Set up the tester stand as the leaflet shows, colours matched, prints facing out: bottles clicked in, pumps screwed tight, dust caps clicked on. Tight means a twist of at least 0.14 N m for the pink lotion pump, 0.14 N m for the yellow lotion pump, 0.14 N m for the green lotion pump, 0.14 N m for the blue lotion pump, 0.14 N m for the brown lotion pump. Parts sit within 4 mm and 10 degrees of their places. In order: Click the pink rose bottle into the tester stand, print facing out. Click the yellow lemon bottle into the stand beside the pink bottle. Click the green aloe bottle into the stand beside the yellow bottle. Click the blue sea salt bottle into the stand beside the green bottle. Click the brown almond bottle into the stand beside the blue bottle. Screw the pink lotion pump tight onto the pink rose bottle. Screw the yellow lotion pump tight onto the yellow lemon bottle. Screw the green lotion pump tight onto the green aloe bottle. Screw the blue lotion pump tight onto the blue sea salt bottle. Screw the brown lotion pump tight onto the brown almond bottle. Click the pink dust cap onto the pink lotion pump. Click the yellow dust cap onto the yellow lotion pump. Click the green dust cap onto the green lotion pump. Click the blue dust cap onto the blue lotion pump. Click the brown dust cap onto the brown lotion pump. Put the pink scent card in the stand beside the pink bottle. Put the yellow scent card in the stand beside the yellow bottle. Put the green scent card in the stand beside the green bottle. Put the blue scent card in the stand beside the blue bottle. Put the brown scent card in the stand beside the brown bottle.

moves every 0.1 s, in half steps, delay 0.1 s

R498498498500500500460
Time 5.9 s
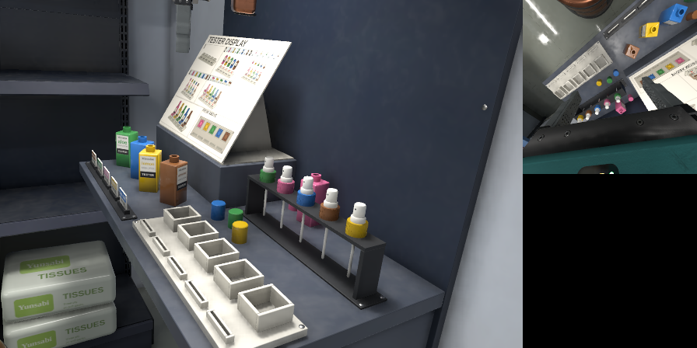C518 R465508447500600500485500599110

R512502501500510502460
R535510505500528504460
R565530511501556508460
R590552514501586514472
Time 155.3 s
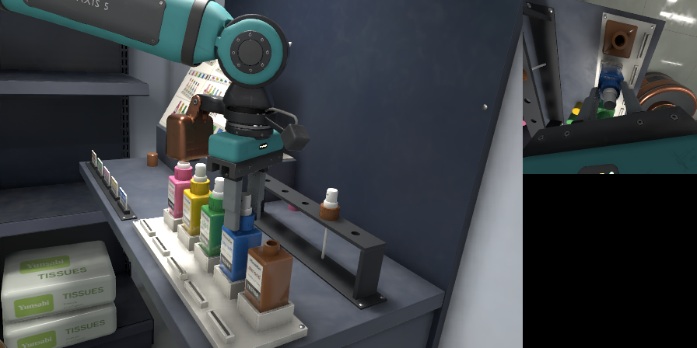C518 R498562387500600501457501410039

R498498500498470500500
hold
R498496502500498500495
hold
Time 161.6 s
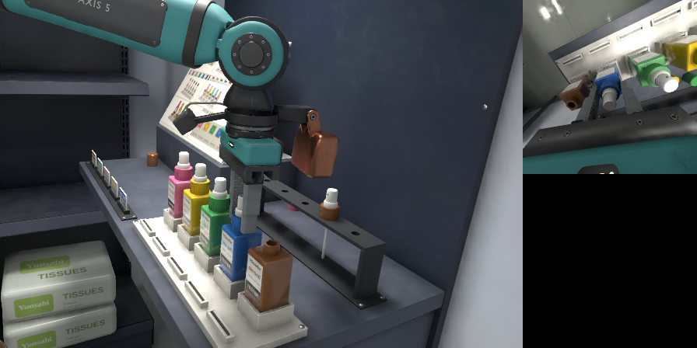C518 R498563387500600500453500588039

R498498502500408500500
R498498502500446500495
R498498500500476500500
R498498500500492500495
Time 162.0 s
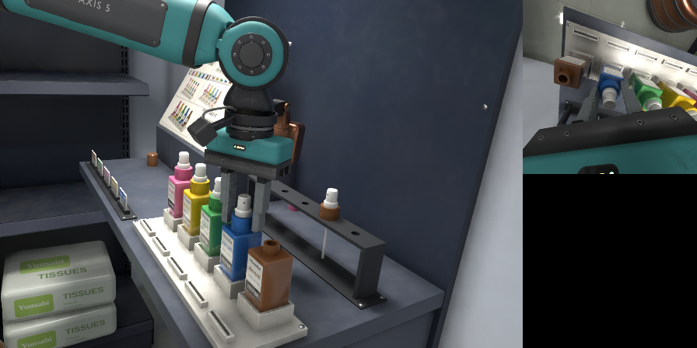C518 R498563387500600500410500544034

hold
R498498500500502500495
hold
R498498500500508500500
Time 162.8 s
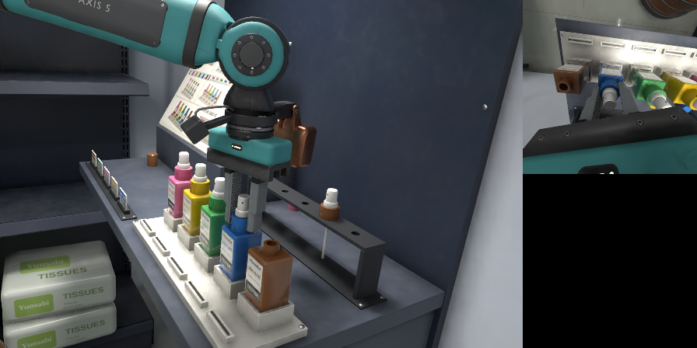C518 R498563387500600500429500570031

R498502500500620500500
R498502500500606500500
R498502502500592500500
R498502502500580500500
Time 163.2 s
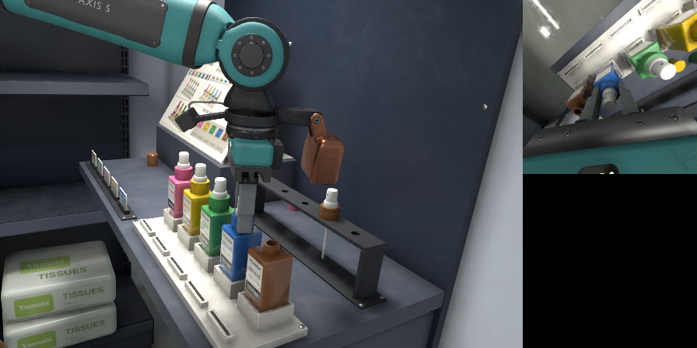C518 R498563387500600500499500600031

R498502500500568500500
R498500500500556500500
R498500500500538500500
hold
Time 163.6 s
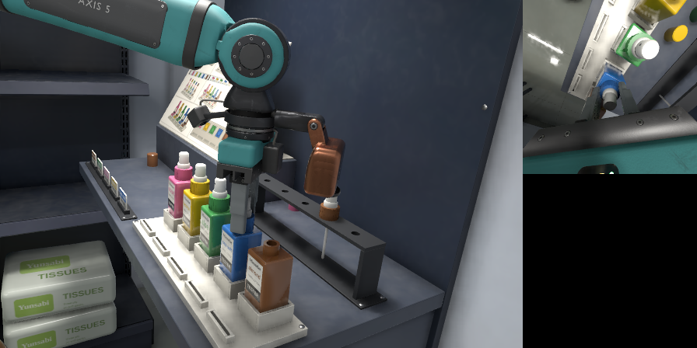C518 R498563387500600500531500595031

hold
R496500502500504500500
hold
hold
R498498500500500500500
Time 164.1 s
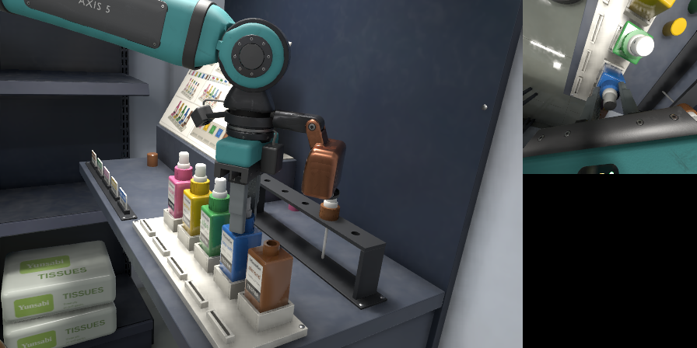C518 R499563387500600500535500593031

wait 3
R498498502500500500515
hold
hold
R498496500
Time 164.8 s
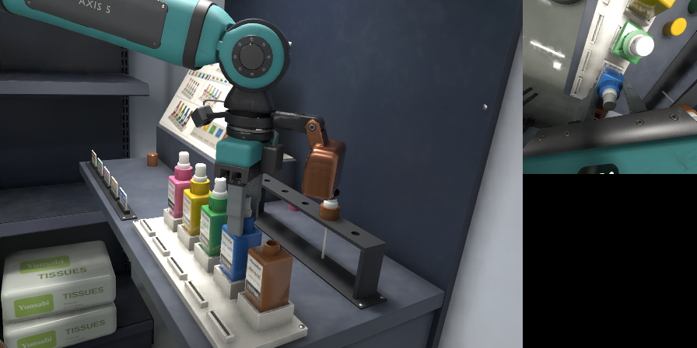C518 R499564387500600500536500593046

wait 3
R498472502500502500500
R496442502
R492400503
R490382505500494500500
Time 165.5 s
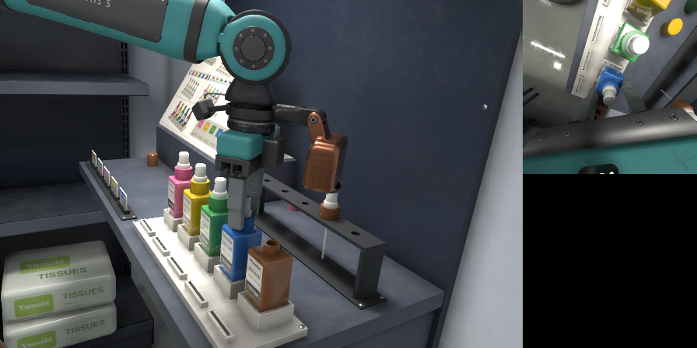C518 R499560387500600500536500593046

R499404510500458500500
R509446513500416500500
R520480518500388500500
R526492522500378500500
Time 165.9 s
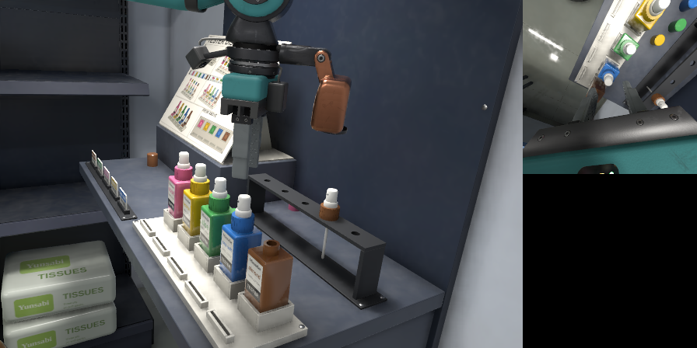C518 R499543388500600500515500599046

R530492526500376500500
R537494529500376500500
R543498532500376500500
R549498536500378500500
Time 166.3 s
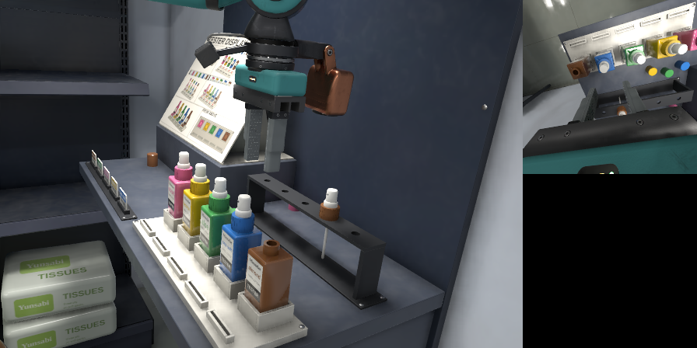C518 R505542393500600500434500575046

R553500538500378500500
R558502539502378500500
R562506543502376500500
R564510545500376500500
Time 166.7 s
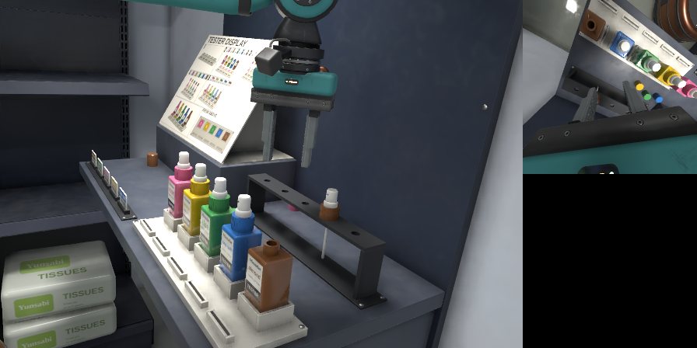C518 R514542399500600500402500518046

R566518547500376500500
R566524547500378500500
R560532541500386500500
R551536534500398500500
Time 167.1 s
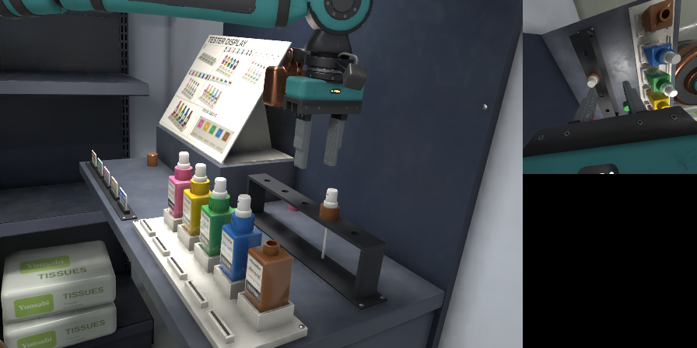C518 R528546408500600500423500436046

R532532523500420500500
R519526514500444498500
R506514505500468498500
hold
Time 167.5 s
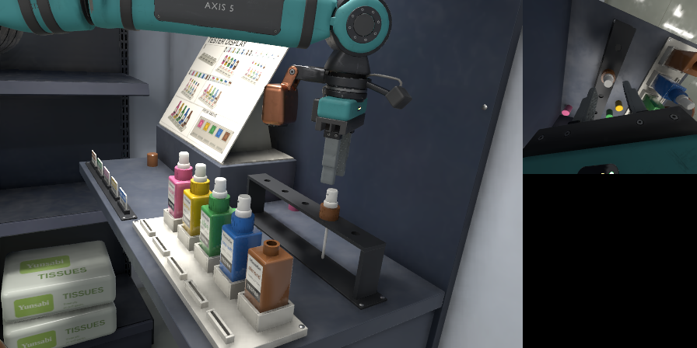C518 R534552412500600500461500408046

hold
hold
R498516500
R498534500
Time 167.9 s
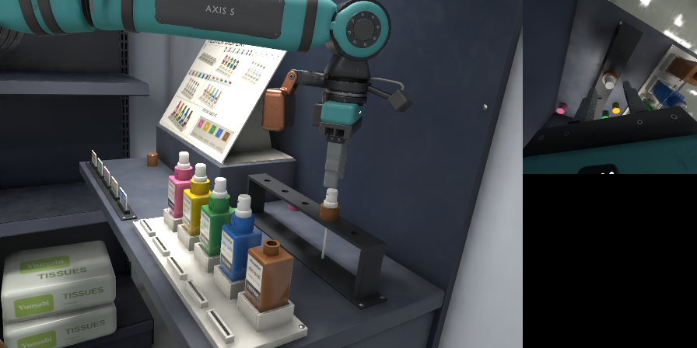C518 R534553412500600500464500407046

R498556500
R498564500
R498556502
R498540502
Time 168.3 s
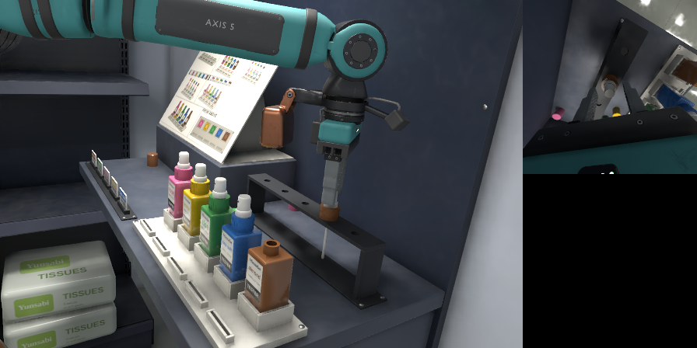C518 R534561412500600500464500407046

R496520500
hold
R498500500
hold
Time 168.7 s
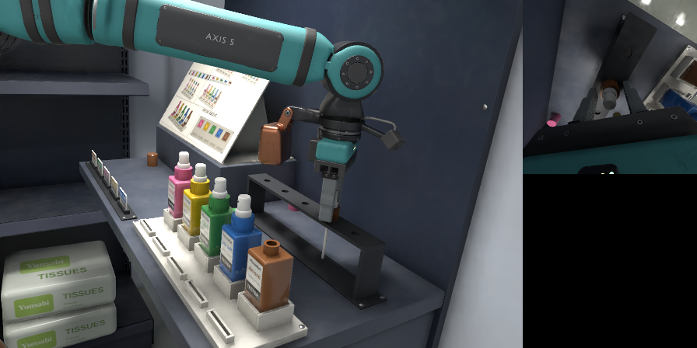C518 R534567412500600500464500407046

R498498500500500500460
R498498500500500500460
R498496500500500500460
hold
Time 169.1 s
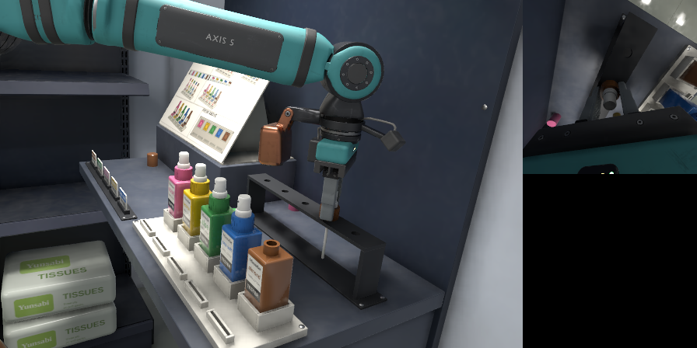C518 R534567412500600500464500407031

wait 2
R498474500
R498446500
R498408500
R496384500
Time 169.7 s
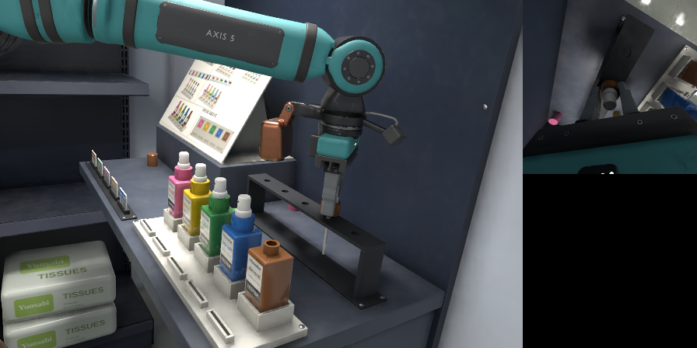C518 R534562412500600500464500407030

R494368495
R487368485
R472386456
R454410428
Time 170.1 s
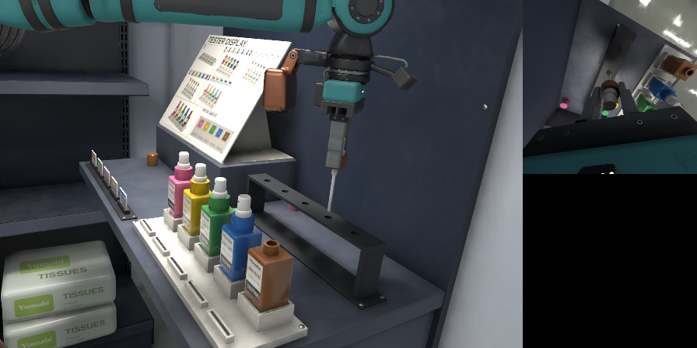C518 R533539410500600500464500407030

R438448403
R429480392
R426506386
R428518386
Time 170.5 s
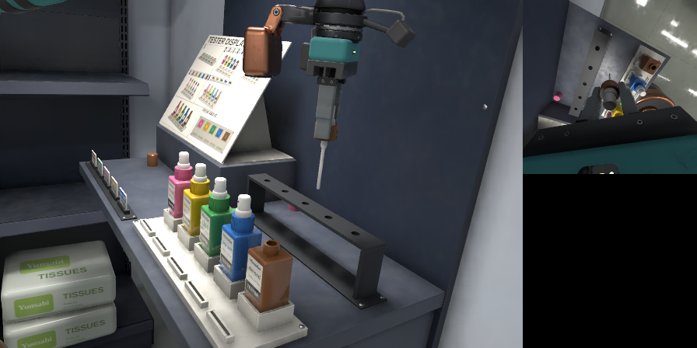C518 R524531396501600500464500407030

R433524395
R440524411
R456524433
R470522458
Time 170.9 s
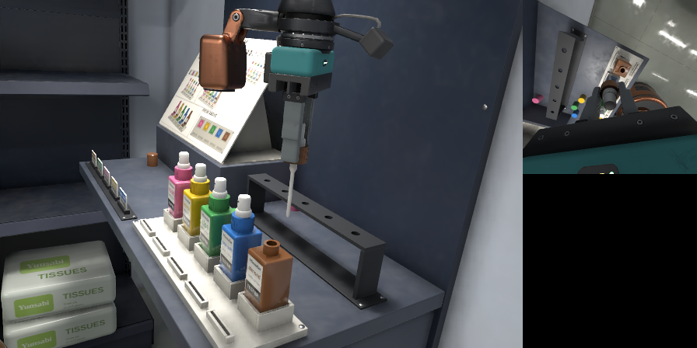C518 R512535377501600500464501407030

R484514479
hold
hold
hold
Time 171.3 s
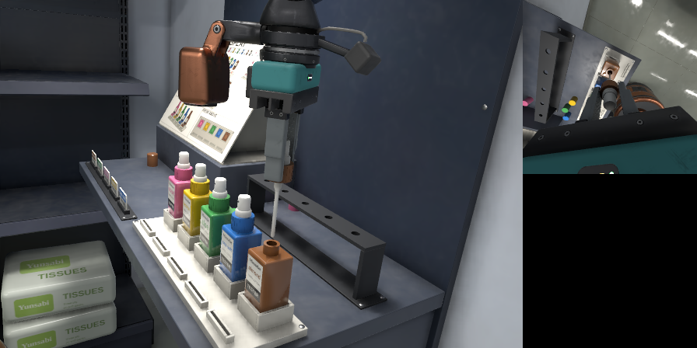C518 R508538371500600500464500407030

R498504502
R498514502
R498530502
R498544502
